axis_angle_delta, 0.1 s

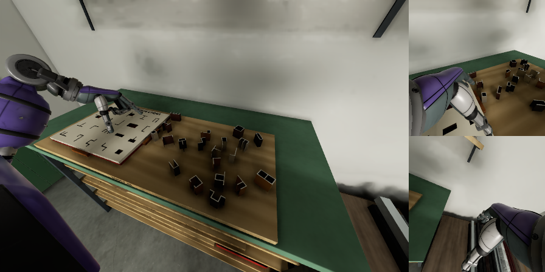R 369 -340 366, 0 0 -100, 97 -26 0, 96, tips 15 -12 123, 21 106 124, 4 106 125, -13 107 122. L 409 451 137, 1 -50 -87, -100 2 -3, 72, tips 15 12 123, 15 -105 124, 6 -44 75, -10 -41 66. Base. Head 27 40. Camera 183 39 392, 68 35 -64, 45 -89 0

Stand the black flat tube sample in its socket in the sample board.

right position: 0.0 0.0 -0.1; rotation: 0.52 0.83 -0.20 0.1
left position: 3.4 -3.7 -2.1; rotation: -0.82 -0.10 -0.57 7.1; gripper: 7.2; thumb: 0.0 0.0 0.0; index: 0.0 0.0 0.1; middle: 0.0 0.0 0.0; ring: 0.0 0.0 0.0
head: 0.0 -0.1
